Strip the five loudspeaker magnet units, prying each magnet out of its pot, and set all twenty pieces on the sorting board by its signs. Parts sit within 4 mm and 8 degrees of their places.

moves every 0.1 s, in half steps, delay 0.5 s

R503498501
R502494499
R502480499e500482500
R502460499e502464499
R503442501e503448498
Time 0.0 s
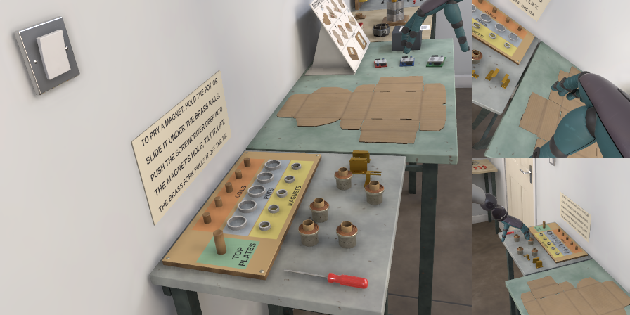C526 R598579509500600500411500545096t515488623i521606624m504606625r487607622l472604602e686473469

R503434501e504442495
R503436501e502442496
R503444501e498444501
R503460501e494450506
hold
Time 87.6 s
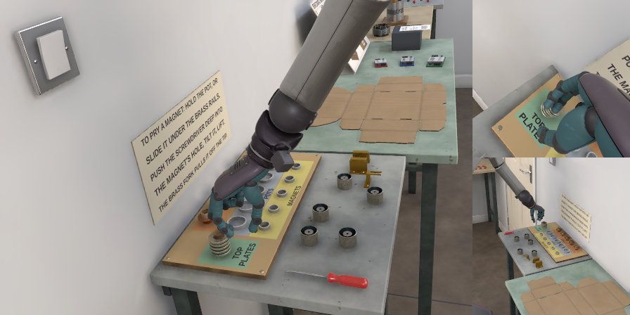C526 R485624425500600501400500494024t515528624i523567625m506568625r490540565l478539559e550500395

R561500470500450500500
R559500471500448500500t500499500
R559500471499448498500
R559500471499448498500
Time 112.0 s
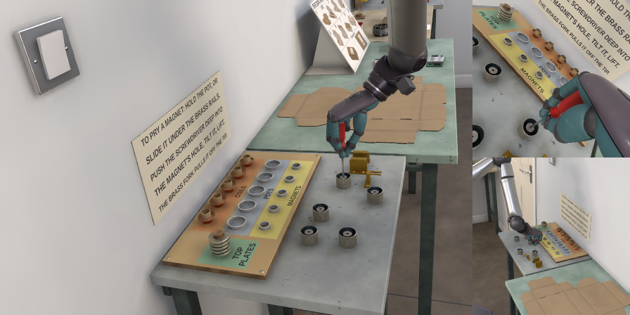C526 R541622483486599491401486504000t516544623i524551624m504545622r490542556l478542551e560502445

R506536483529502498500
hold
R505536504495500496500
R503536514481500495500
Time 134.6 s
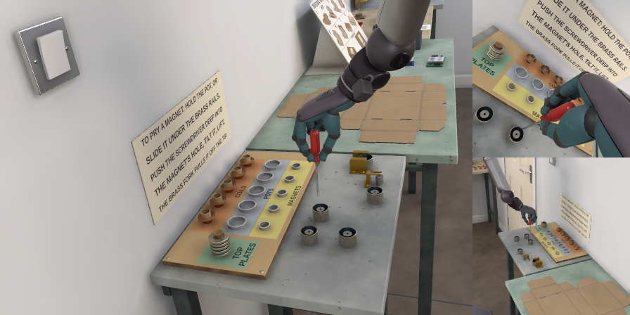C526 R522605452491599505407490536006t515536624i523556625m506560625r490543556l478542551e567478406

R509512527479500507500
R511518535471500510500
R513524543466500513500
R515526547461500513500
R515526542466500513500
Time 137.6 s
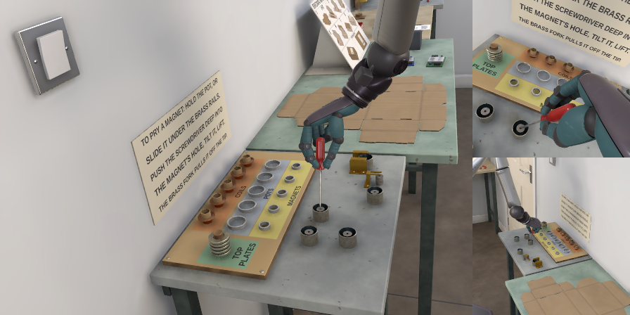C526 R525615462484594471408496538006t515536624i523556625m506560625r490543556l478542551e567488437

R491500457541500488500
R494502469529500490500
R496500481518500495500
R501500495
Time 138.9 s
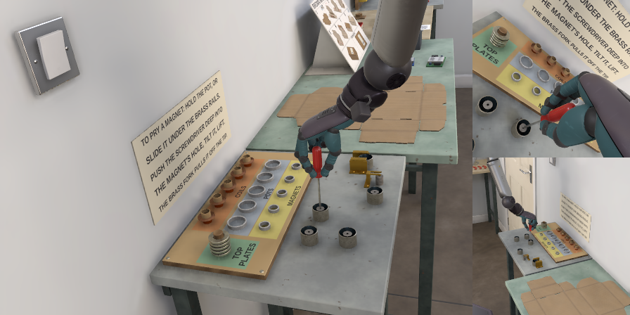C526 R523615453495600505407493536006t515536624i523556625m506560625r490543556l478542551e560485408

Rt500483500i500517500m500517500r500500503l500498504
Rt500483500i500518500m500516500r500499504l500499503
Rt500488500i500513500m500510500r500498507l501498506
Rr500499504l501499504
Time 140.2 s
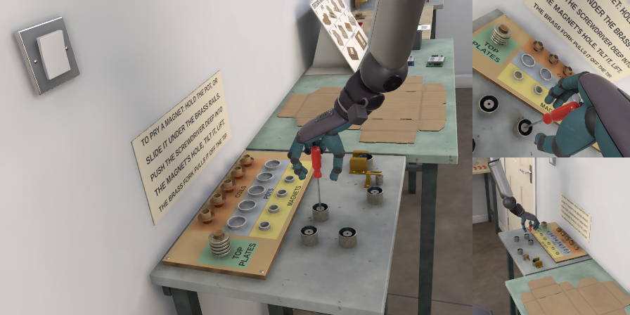C526 R522616453496600505407495536044t515517624i524576625m506577625r490540565l478539559e560486409

R512476525
R523470549500496500500t500505500i500496500m500495500
R538478575500488500500
R547492579499476498500t500505500i500496500m500495500e521498589
R548504567499464498500t500501500i499500500m501500500
R545510543499454498500t500505499i499498500m500498499r500500499
R543512526499450498500t500501500i500498500m500499500r500499500
R539512519499448498500t500504499i500498500m500497500r500500499
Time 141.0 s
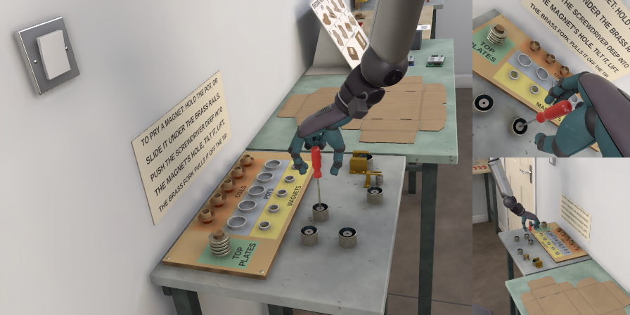C526 R524613457496600505407495535040t515519624i524575625m506575625r490541566l478539559e563483415

R537512516499450498500t500499501m500499501r500500501
R537512516499450498500t500504500i500499500m500499500r500500499
R538514515499450498500t500498500r500500501
R537514516501448497500
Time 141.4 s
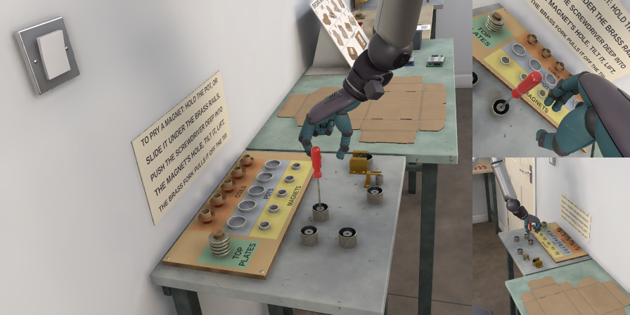C526 R531614468496600504401496517033t515524624i523572625m506572625r490540566l478539559e565485428

R537514516499448498500t500497500m500501500
R537512516499448498500i500501500
R537512516499450498500
R537512516499450498500
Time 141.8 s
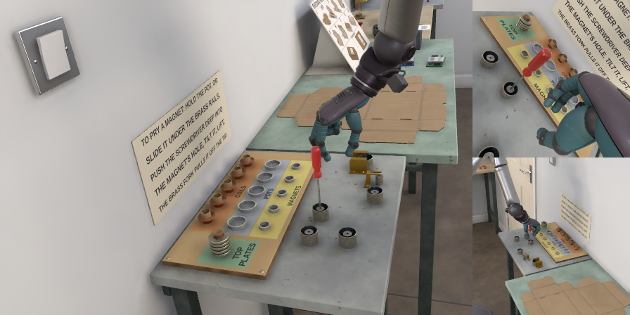C526 R537616470496600503401497488029t515526624i523570625m506570625r490540566l478539559e566488436

R537514516499450498500
R536514514499450498500
R536514514501450497500
R534512515501450497500
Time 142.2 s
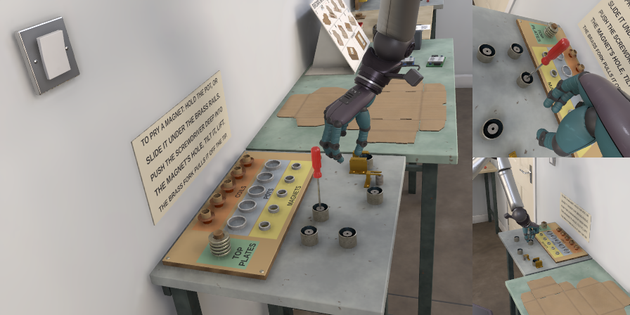C526 R542618473497600502408498460032t515523624i523570625m506571625r490540566l478539559e565493442

R537512516501448497500
R537512516498448497500
R537514516498448497500
R533518513499454498500
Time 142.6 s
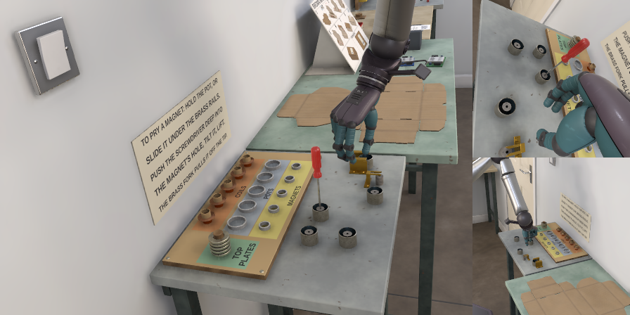C526 R548620475498600501423498437033t515523624i524571625m506571625r490540566l478539559e565498446

R527526510499462498500
R520528507500472500500
hold
hold
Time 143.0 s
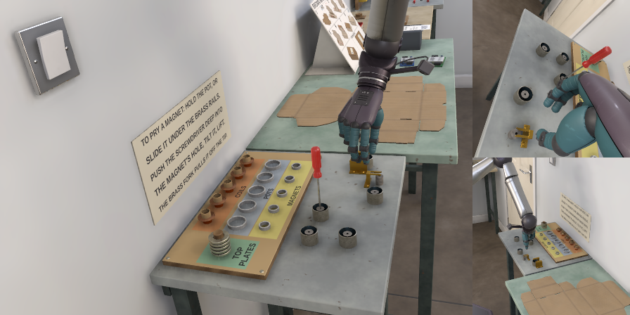C526 R553623478499600500444500417033t515523624i524571625m506571625r490540566l478539559e563503450

hold
R502500499
hold
hold
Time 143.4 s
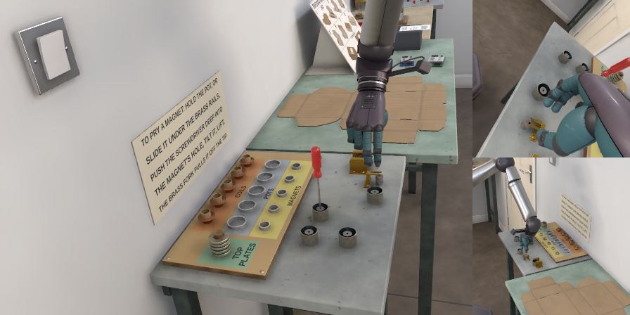C526 R557627480500600500462500407033t515523624i524571625m506571625r490540566l478539559e562508452

hold
R501498497
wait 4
R503526498
R508550498
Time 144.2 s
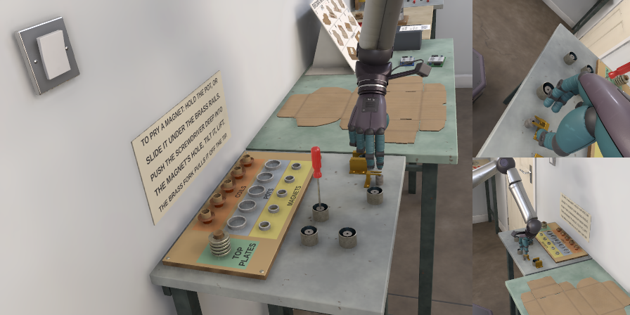C526 R558627480500600500464500407033t515523624i524571625m506571625r490540566l478539559e562508452

R508564498
R508558498
R503538498
hold
hold
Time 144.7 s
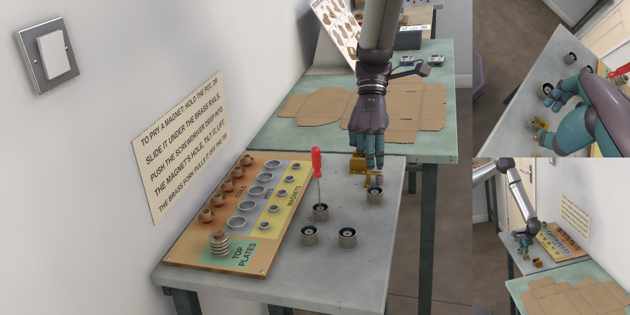C526 R558629480500600500464500407033t515523624i524571625m506571625r490540566l478539559e562510453

R502500499t500505500i500496500m500495500
Rt500511500i500489500m500488500
Rt500511500
Rt500501500i500501500m500499500
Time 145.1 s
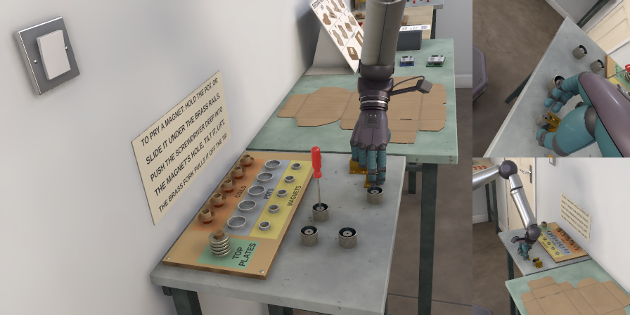C526 R559638479500600500464500407033t515523624i524571625m506571625r490540566l478539559e561516455

Rt501507498i500498499m500497498r500500498l501500499
Rt500501500i500499500m500499500r500500499l501500500
Rt501508498i499493499m500494499r500500498l500500499
Rt501513496i499492498m500492498r500500497l500500497
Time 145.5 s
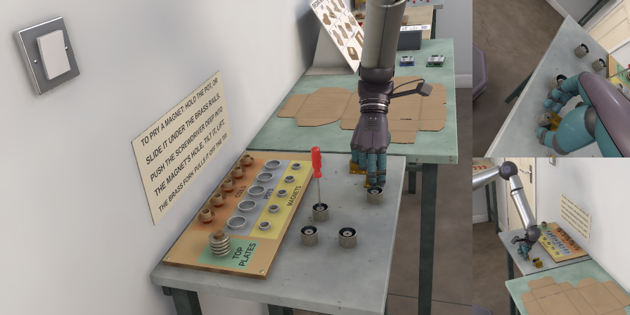C526 R558638479500600500464500407019t515529624i524564625m506563625r490540566l478539559e561516455

Rt502517493i499491497m499492496
R502498499t501516494m499494497r500500497
R503496498t501516494i498491497m500494497r500500497l501501498
R513496495t501514495i498490497m500495498l501501498
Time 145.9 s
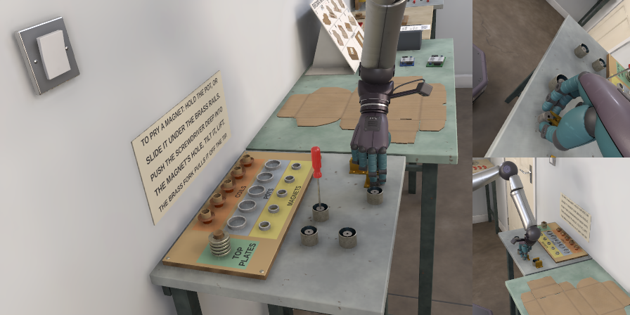C526 R558638479500600500464500407012t516534624i524562625m506560625r490540565l479539559e561516455

R523498492r500500497l501501498
R532498488i498489497l500500498
R534496487r500501497l500500498
R526478490
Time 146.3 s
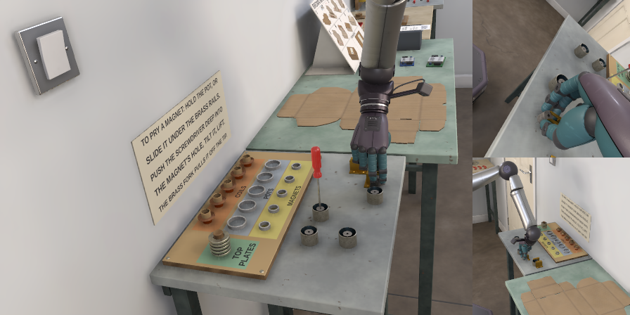C526 R558638479500600500464500407006t516537623i524561625m505556624r490540562l479539556e561516455

R515456494500502500500t501512496i498490497m500496499l500501498
R498430501499508498500r499501499
R484418509499518498500t500511497i498491497m500497499
R469432518499530498500t500510497i498492497r499501499
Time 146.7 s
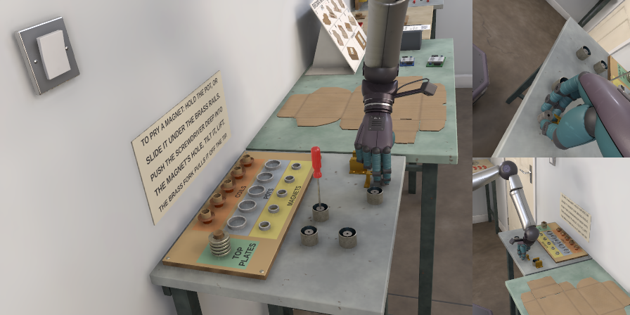C526 R562638478499600500464500407006t516537623i524561625m506556624r490540559l479540553e562515456

R458458524500538500500t500509497m500498499r500502499
R451482528500544500500t501508497i499493497m501499499
R450494529500548500500t501507498i499494498
R448498530500550500500
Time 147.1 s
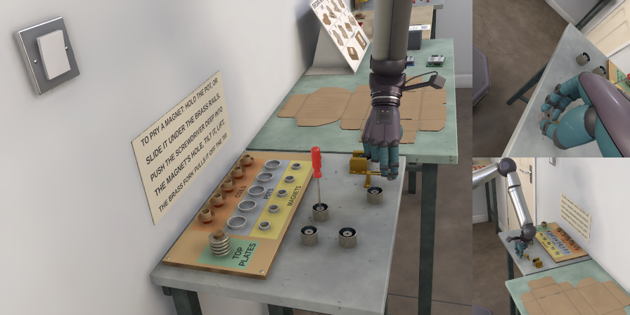C526 R564631478500600500462500408006t516537623i524561626m506556624r490541557l478541551e563508453

R450498529500550500500t501509497i498493498m500498499
R448498530501548502500t501510496
R448498530501548502500t501508498
R448498530501548502500t501505498i499494498m500499500
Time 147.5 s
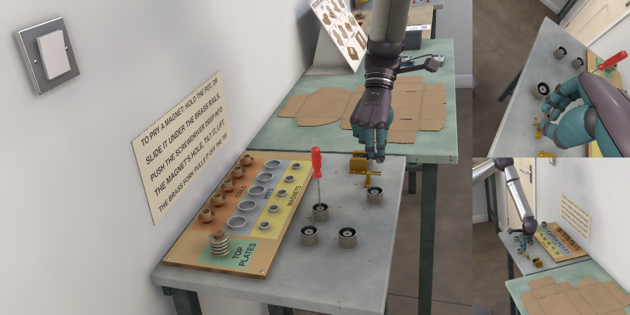C526 R558624481500600500446500416007t515536623i524560625m506557624r490543556l478541551e564504452

R450498529500548500500t501507498i499493498
R449498527500548500500
R450500529502550499500i499494498
R448500530503550501500
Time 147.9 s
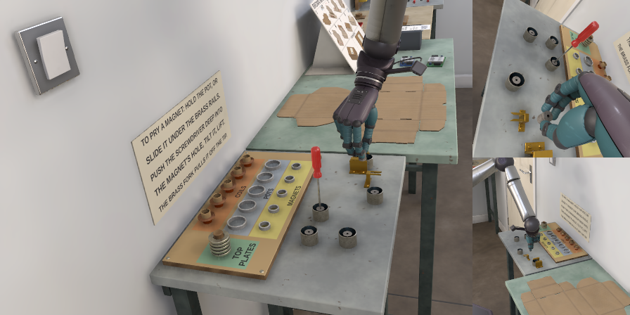C526 R549624486500600499423500436007t515536623i523561625m506557624r490543556l478541551e564505452

R448498530503550501500
R450498529501548502500
R450498529500548500500t501509497i499493497m500498499
R450498529500548500500t501510497i499492497m500497499
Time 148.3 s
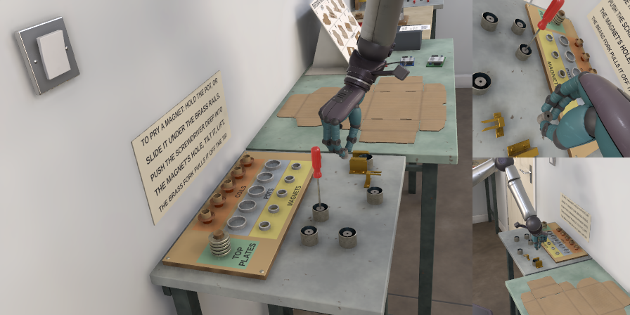C526 R540624491500600499409500458008t515536623i523561625m506557625r490543556l478541551e563504451

R448498530500548500500
R447498528501548502500t502511497
R450500529501550502500t502512496i498491497m500497498
R450504529503548501500
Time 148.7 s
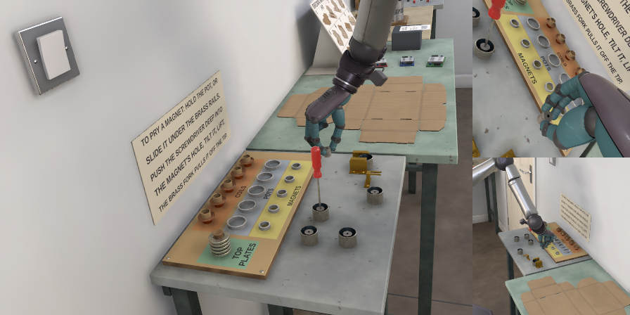C526 R531624496500600500401500485008t515536623i523561625m506557625r490543556l478541551e561504448

R453510527502544499500
R465528520502532499500t502511496m499497499
R481542511500520500500
R493540504t502509497i499492498m500498500
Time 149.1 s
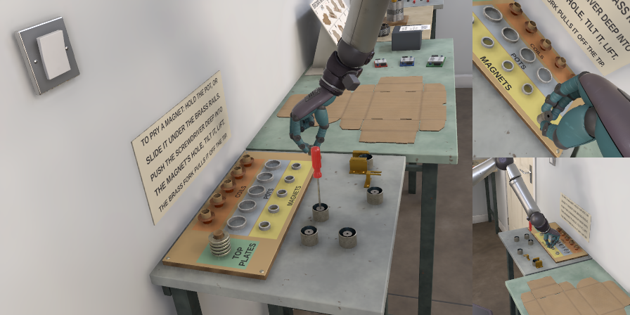C526 R523624501500600499401500512007t515536623i524560625m506557625r490543556l478541551e559505445

hold
R502508499
Ri498492497
hold
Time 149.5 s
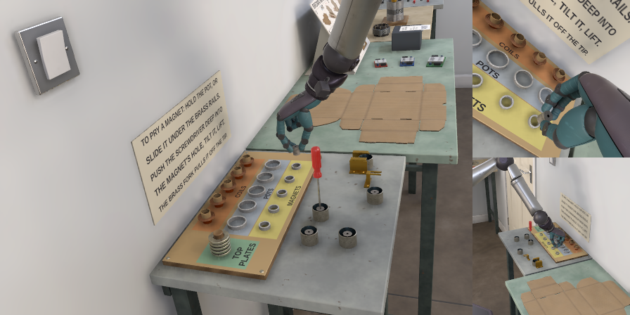C526 R516627505500600500406501534007t515536623i524561625m506557624r490543556l478541551e556509444

Rt501507498
R502500499499500498500m500499499
R501500502497500490500
R502502503495500482500t502509497
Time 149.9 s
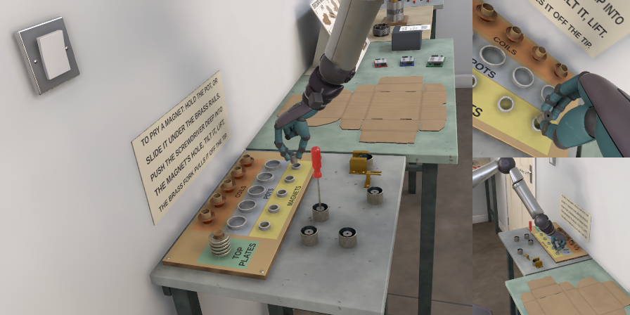C526 R515631505500600499407500536007t516536623i524561625m506557625r490543556l478541551e556511445

R500502504491500475500
R502502503490500474500t502510496m500498499
R502502503491500475500i499492497
R504502502495500482500t502511496i499491497
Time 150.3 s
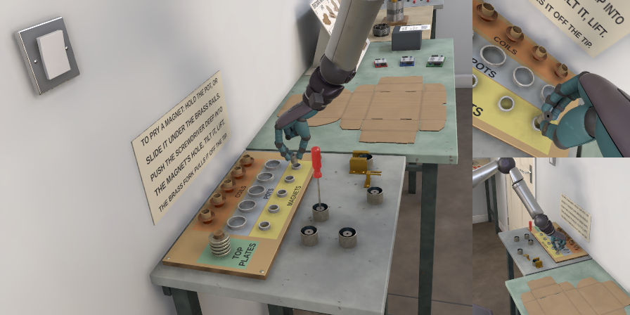C526 R515631505501600499407501536008t515536624i523560625m506557625r490543556l478541551e555511444

R504506502t502513496i498490497m500496499
R501506502t502515495i498489496
R497504502i498488496m499495498
R498504501503500505500t502514495
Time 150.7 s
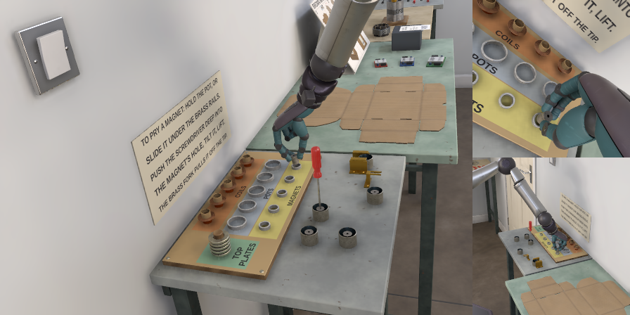C526 R515632505513599494408514536007t516536623i524561625m506557624r490543556l478541551e553515442

R503502498506500515500t502512496i498489496m500496498
R510504497509500525500t502511496i497490496m500498499
R513504495511500531500t502510497i497491497
R514506497510500526500t501509497m500499500
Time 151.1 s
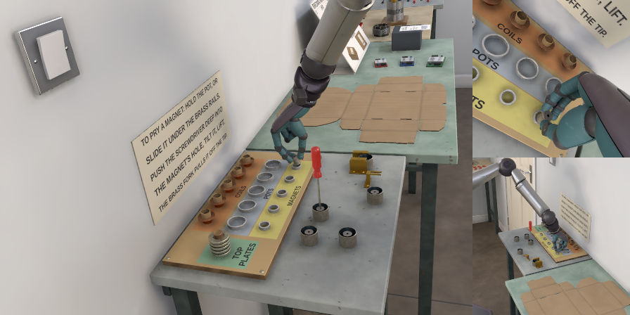C526 R516632506519598492409521535007t516537623i524561625m506556625r490543556l478541551e551517441

R511508496508500518500
R508506498504500511500
Ri499491497
hold
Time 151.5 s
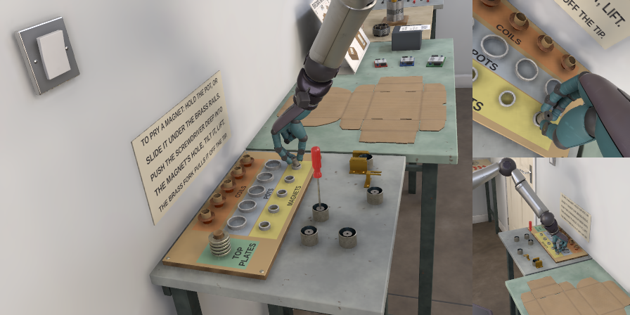C526 R516633506511599496407512536006t516536623i524560625m506556624r490543556l478541551e555513445

Rt501508498
hold
hold
Rt500504499i499496499m500499500
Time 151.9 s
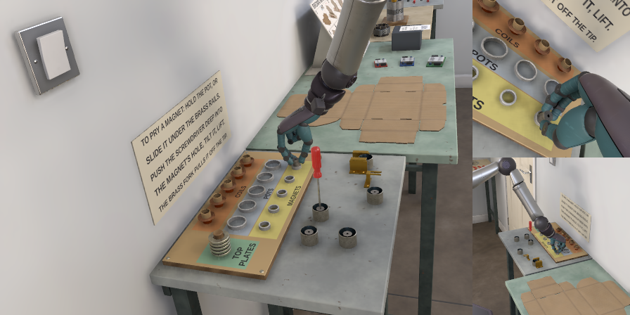C526 R516634505500600500407500536007t516536623i523561625m506557625r490543556l478541551e557512448

Rt500500499i500500501m499500500
Rt500498500i500502500m500502500
R502500499t500496500i500504500m500504500
Rt500495500i500504499m500505500
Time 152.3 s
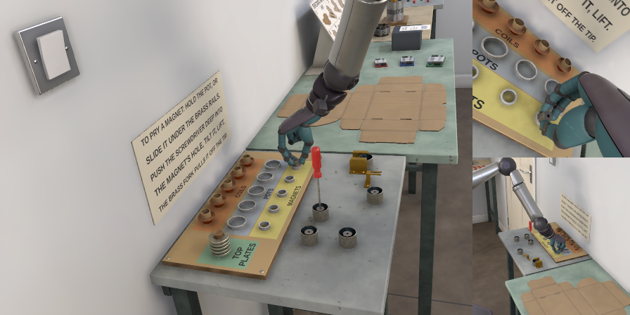C526 R517635505500600500407500536007t516536624i524560625m506557625r490543556l478541551e557512448

Rt500497500m500504500
Rt500498500i500501500m500505500r500499502l500499502
Rt500498501r500500504l500498505
R502482499t500497501m501503500r500499504l500499504
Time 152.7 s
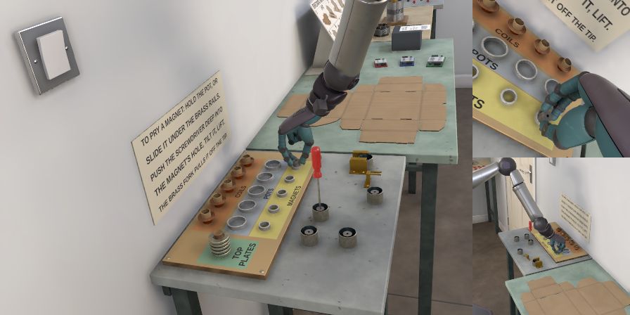C526 R517635505500600500407500536010t516535623i524563626m505558625r490543556l478541551e557512448

R502452499i499500500r500497504
R526434497t500488500i499510500m500511500r500497504l501499503
R564438491m500511500r500499504
R602458485i500509500r500501504l501499503
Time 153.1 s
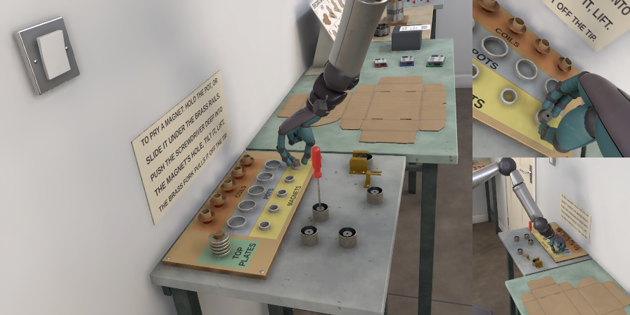C526 R517635505500600500407500536019t516531623i524566625m506564625r490543557l478541552e557513448

R628478482r500500502
R639490481r500500502l500500502
R643498480
R632502482
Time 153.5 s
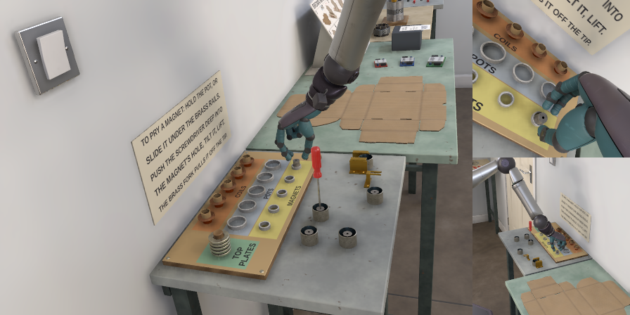C526 R518628505500600500407500536032t515524624i524570626m506570625r490540562l478539556e559506446

R615510483
R583512487
R549510493
R521506497
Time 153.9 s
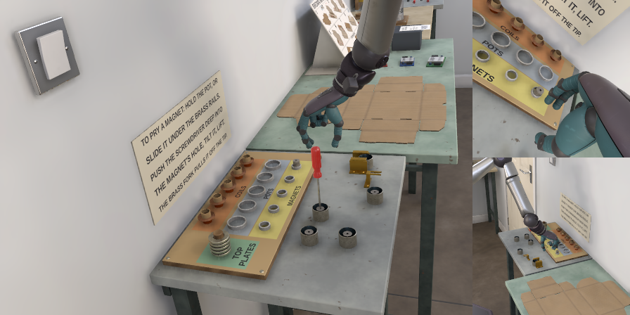C526 R537624503500600500407500536044t515517624i524576626m506576625r490540566l479539559e565499449

hold
hold
hold
R496514500t500494500i500506500m500506500
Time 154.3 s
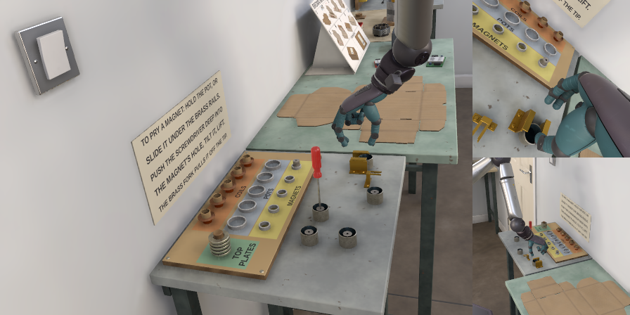C526 R554625500499600500407500536044t515517624i524576626m506576625r490540566l479539560e569498452

R489528501t500493500i500507500m500507500
R489542501
R494546501t500502500i500499500m500499500
R500544500t500508500i500496500m500496500r500500499l500501499
R500538500t500506500r499500500l500501500
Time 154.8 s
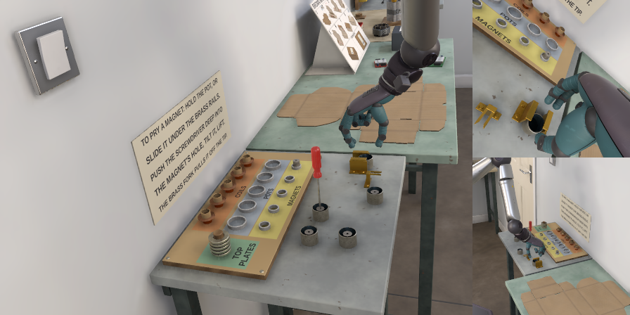C526 R556626500500600500407500536044t515517624i524577626m506576625r490540566l479539560e569499453

R496526500t500501500i500499500m500499500r499500500
R490512503t500504500i500497500m500498500r500500499l501500500
R490504503t500509499i500495499m500496499r501500497l501500497
Rt500510499m500495499
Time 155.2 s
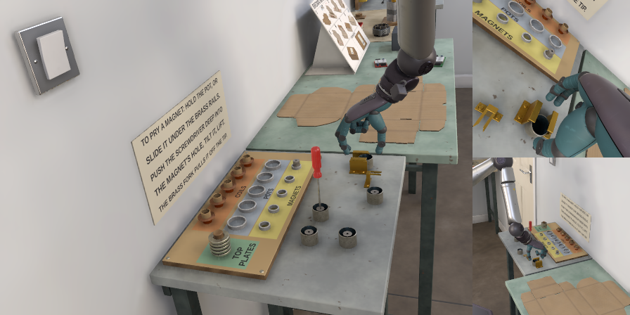C526 R555633501500600500407500536054t515513624i524582626m506582625r490540566l479539560e567505456

Rt500498500i500499500m500499500r500500501l500500501
Rt500501501i500496501m500496501
hold
Ri500495500m500496500
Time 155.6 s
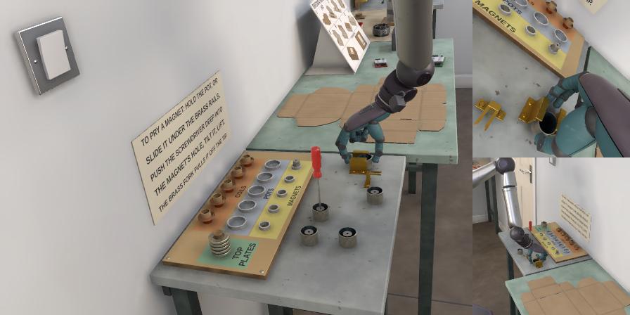C526 R554637501500600500407500536045t515518624i524578626m506578625r490540565l479539559e566508457

Rt500504500i500493500m500495500
Rt500505500i500493500m500495500
Ri500494500m500495500
Rt500501500i500497500m500499500
